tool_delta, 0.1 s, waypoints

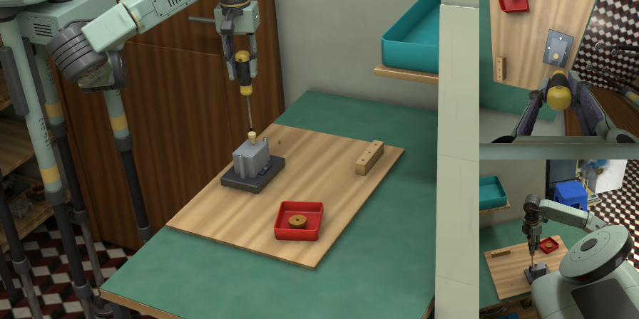R -77 740 1592, 0 100 0, -96 0 27, 31. Base. Camera 1008, -6 52 85, 99 11 0

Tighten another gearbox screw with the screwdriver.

R500498501500500414469 B500500500
